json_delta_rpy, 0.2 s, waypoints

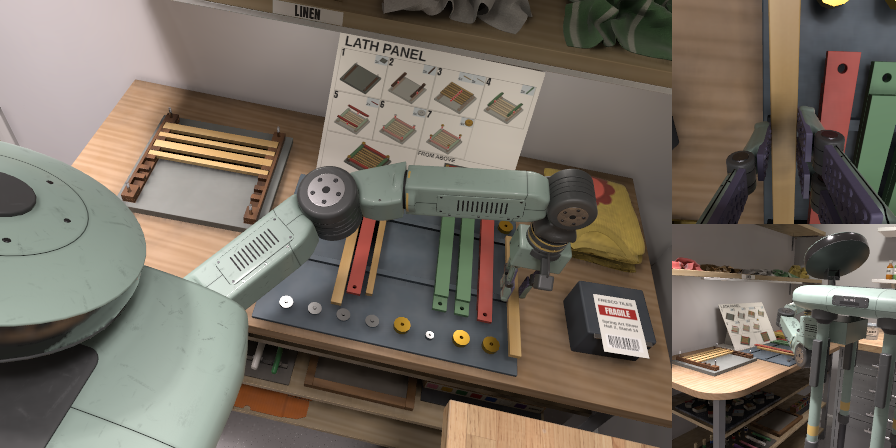R 585 -534 861, 0 0 -100, -12 99 0, 19. Base. Camera -45 -306 1682, 62 12 -77, 28 -96 8

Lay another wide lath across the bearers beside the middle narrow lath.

{"arm": {"position": {"x": 3.0, "y": 20.8, "z": 33.0}, "rotation": {"roll": 0.0, "pitch": 0.0, "yaw": 3.5}, "grip": 0.08}}
